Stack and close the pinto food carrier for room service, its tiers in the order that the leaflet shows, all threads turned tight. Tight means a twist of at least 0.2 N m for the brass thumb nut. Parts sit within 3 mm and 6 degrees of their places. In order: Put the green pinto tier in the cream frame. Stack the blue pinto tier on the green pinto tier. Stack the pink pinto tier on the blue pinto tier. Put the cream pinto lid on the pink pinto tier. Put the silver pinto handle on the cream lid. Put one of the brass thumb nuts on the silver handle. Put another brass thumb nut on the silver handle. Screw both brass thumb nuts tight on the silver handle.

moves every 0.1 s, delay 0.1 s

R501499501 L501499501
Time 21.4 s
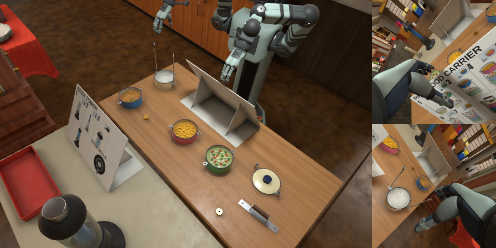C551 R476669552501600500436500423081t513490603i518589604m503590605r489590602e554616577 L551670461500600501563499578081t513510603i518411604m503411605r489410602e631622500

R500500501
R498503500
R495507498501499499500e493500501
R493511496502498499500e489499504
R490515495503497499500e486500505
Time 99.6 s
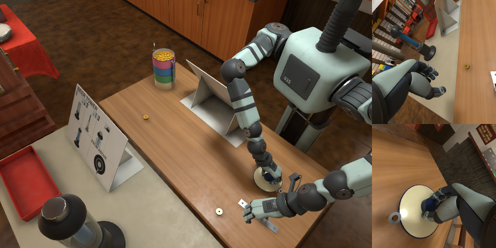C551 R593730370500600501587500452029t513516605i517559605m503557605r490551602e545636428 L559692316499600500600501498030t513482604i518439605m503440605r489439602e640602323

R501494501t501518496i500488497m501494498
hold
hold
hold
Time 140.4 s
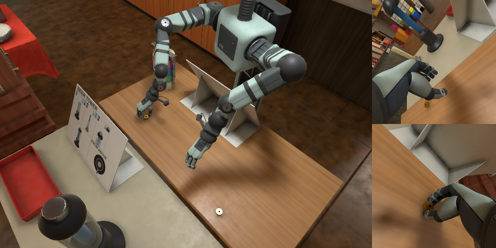C551 R452741460501600501411501455019t512520605i520552606m506551606r492534555e477652526 L513710376499600501568500573040t513487605i518434605m504434605r489435602e584616404

R501499501t501512497i499494498m499496498
R501494501i499493498r500500498
R501488501m500495498r500500498
R500481501t501512497r500500498e498493503
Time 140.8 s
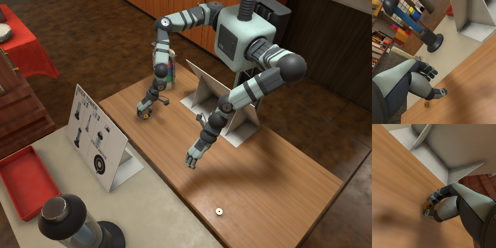C551 R453739460501600501411501455018t512521604i520552606m505552605r492534551e477650526 L513710376499600501568500573040t513487605i518434605m504434605r489435602e584616404

R500478501r500500498
R500481502r500500498
R501488502t502513497r500501498
R501494501r500501498
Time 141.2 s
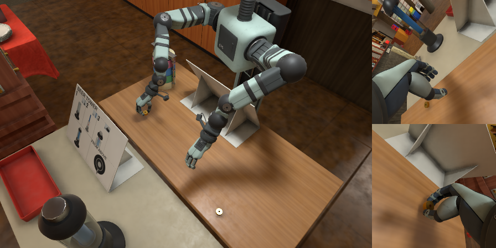C551 R452732460501600501411501455017t512521604i521551606m506552605r492534549e476646528 L513710376499600501568500573040t513487605i518434605m504434605r489435602e585616404

Ri498492497m499494497
Rr500501499
Rt502514496r500501499
R501498502r500501499
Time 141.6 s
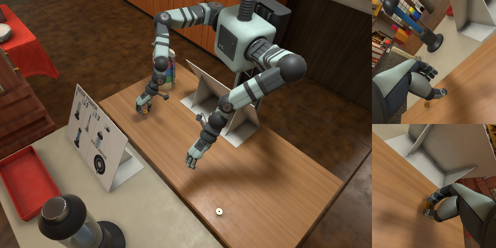C551 R452731460501600501411501455017t513521604i520551605m505551605r492536547e476646528 L513710376499600501568500573040t513487605i518434605m504434605r489435602e584616404

R501491503500498500500t502515496
R500482504500495500500
R500467506500492500500
R502455508500489500500
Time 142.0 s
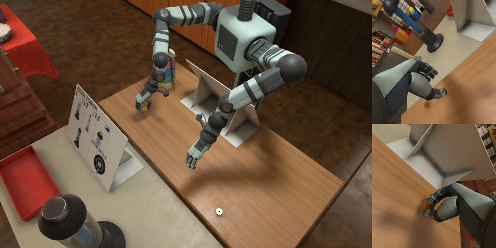C551 R452723461501600501414501449017t513522604i520551606m505551605r492536547e475640532 L513710376499600501568500573040t513487605i518434605m504434605r489435602e584616404

R502449510500488500500
R502449512499487500500e497472530
R502449518499486500500e497475536
R502453525500485500500e498477540
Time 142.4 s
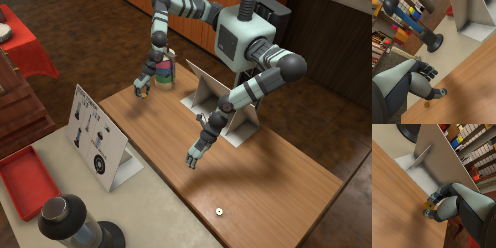C551 R453701466500600500426500433017t513522604i520551606m505551605r492536547e474627546 L513710376499600501568500573040t513487605i518434605m504434605r489435602e584616404

R503458533500484500500
R504465539500485499500
R504473545500485499500
R505480549500486500500
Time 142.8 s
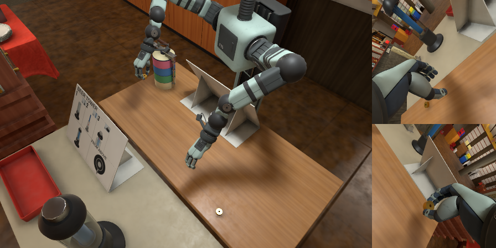C551 R455685482501600500444500417017t513522604i520551606m505551605r492536547e475620570 L513710376499600501568500573040t513487605i518434605m504434605r489435602e584616404

R505486552500487500500
R505489553501487500500
R505490553501487500500e514515551
R505490552500487499500
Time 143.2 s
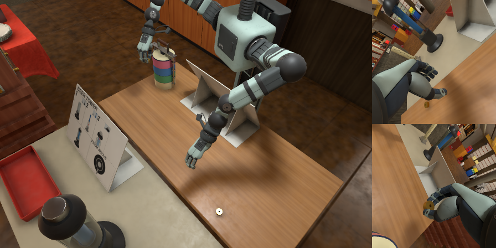C551 R457680505500600500462500407017t513522604i520551606m505551605r492536547e481623594 L513710376499600501568500573040t513487605i518434605m504434605r489435602e584616404

R504490553500487499500
R505490553501488500500
R505490553501488500500t501515496
R505491551501488499500
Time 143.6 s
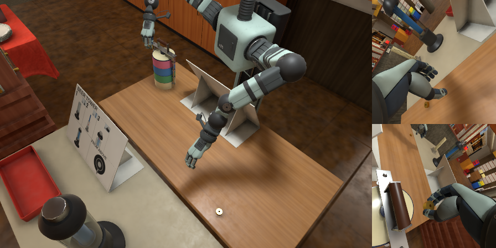C551 R460675528500600499481499402017t513522604i520551606m505551605r492536547e490632613 L513709376499600501568500573040t513487605i518434605m504434605r489435602e584616404

R504496544501489499500
R503502535501492499500
R502507520501496500500
R501509507501499500500
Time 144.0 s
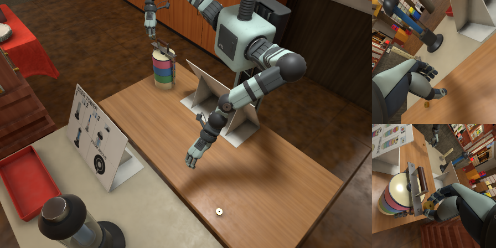C551 R461676543501600499494499400017t512522604i520551606m505551605r492536547e496639620 L513709376499600501568500573040t513487605i518434605m504434605r489435602e584616404

R501506501
hold
hold
hold
hold
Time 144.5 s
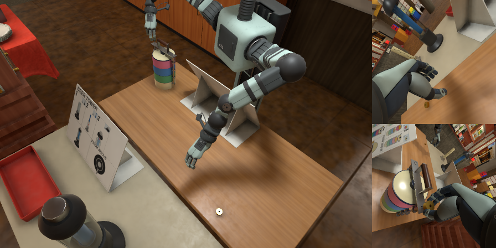C551 R461678543501600500494500400017t512522604i520551606m505551605r492536547e496640620 L513710376499600501568500573040t513487605i518434605m504434605r489435602e584616404

hold
R501500500
hold
hold
R501499500
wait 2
R502502499500500499500
R502505498
R501506499500500499500
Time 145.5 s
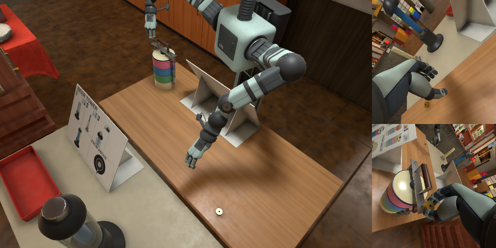C551 R461678543502600500494500400017t512522604i520551606m505551605r492536547e496640620 L513710376499600501568500573040t513487605i518434605m504434605r489435602e584616404

R501506500
R501505500
R501504500
hold
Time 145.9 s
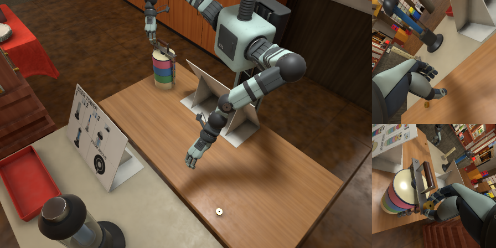C551 R461681542503600500494500400017t512522604i520551605m505551605r492536547e496640620 L513710376499600501568500573040t513487605i518434605m504434605r489435602e584616404

hold
R501500500
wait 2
Lt500502500i500496501m500499500
Lt500510501i500491501m500493501r501511495
Lt500518500i501483500m501484501r501526481
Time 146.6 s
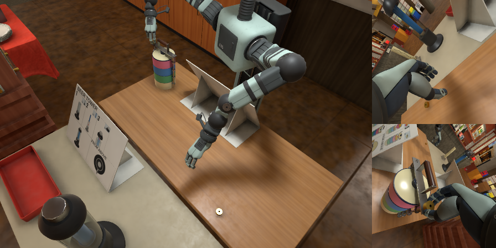C551 R461681542503600500494500400017t512522604i520551605m505551605r492536547e496640620 L513710376499600501568500573046t513490605i518430606m504432605r489437601e584616404

Lt500520498i502483499m501480500r502529465
Lt500514498m501483499r503519464
Li501493498m501491499r501507476
Li500497499
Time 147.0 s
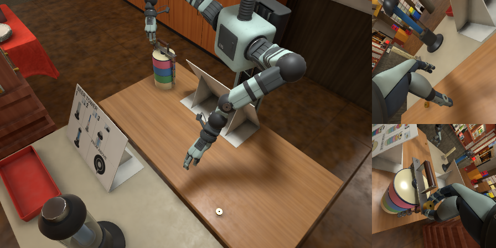C551 R461681542503600500494500400017t512522604i520551605m505551605r492536547e496640620 L513710376499600501568500573081t512510603i520413605m505411606r492467562e584616404

Lr500500495
Rt501512497i499494498m500496499 L502500499t500499501i500504501m500501500r500499496
Rt500504499i500498499m500499499 L505502494500497500500t500495501i500509501m500505500
Rt500499500i500501500m500501500 L509505487500494500500t500492501i500511501m500508500
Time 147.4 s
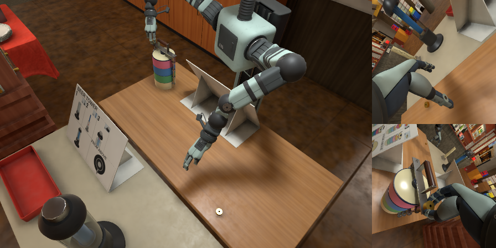C551 R461681542503600500494500400018t512521604i520551605m505552605r492536547e496640620 L513710375499600501567500574081t512509604i520416605m505412605r491466556e584617404

L515510477500489500500t500489501i500511500m500510500
Ri500501500m500501500 L520514469500484500500t500490501i500504500m500511500
Rt500499500i500501500m500501500 L523516464500482500500i500504500m500506500
Rt500497500i500503500m500503500 L524516463500482500500t500495499i500503500m500505500
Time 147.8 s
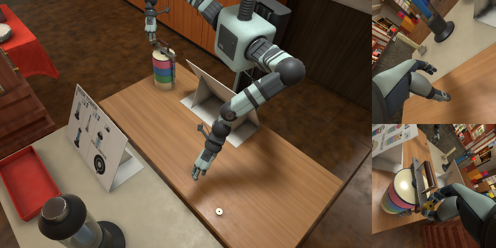C551 R461682542503600500494500400021t512519605i520553605m505553605r492536547e496641620 L521716362499600501549500587060t512497605i520425605m505425605r491466556e584621402

Rt500494500i500508500m500508500r500499502 L524515463500482500500t500503500i500501500m500501500
R501498501t500491500i500511500m500511500r500498505 L524515463499482500500t500496500i500504500m500505499r500500499
R501493500t501494500i500510500m500509500r500498506 L524516463499482500500t500500499i500501500m500502500r500501500
R498488499t501498500r500499505 L524517464500482500500r500501500
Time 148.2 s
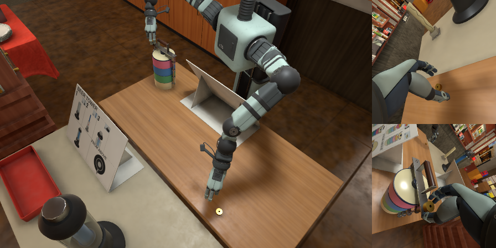C551 R461680542503600500494500400039t512512605i520563606m505563605r492534551e496640620 L532723345499600500523500597053t512495605i520429605m505428605r491466555e581628399

R484486495500502500500t500501500m500502500r500500504 L519519470500485500500t500499500r500500501
R471487491500504501500 L513521479499489500500t500495500i500503500m500503500r500499500
R468492491500504501500t500501500 L506518489t500498500i500500499m500501500
R472496492499503501500m500501500 L502513497500499500500t500496500i500502500m500502500
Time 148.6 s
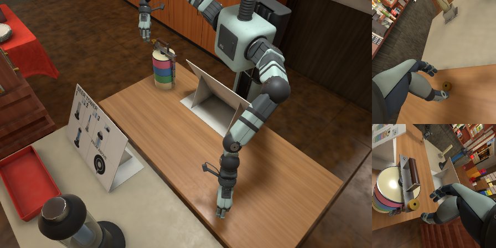C551 R451676539502600500489501401041t512512605i520566605m505565605r492534555e491633614 L538732335500600500507500600050t513492605i520430605m505430605r491466555e576636398

R481497495499502501500 L501506501t500501500i500498500m500499500
R489498498
R496499500
hold
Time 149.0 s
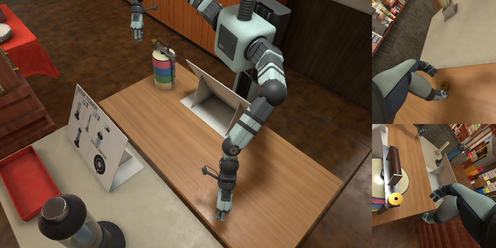C551 R444675537502600500487500401041t513513605i520566605m505566605r492534555e489631611 L538734335500600500506500600051t513493605i520428605m505429605r491466555e575637397

L501499501
hold
hold
hold
L501499500
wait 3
L503503501t500497500i500504500m500504500
L504508502t500495500i500505500m500505500
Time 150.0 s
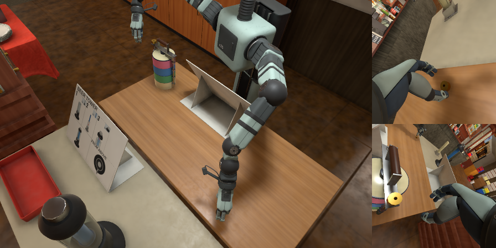C551 R444675537501600500487500401041t513513605i520566605m505566605r492534555e489631611 L538734335500600500507500600051t512493605i520428605m505429605r491466555e575638397

L504513502500499501500i500505500m500505500
L504516501t500496500i500505500m500505500
L503512501t500496500i500505500m500505500
L501507501t500496500i500505500m500505500
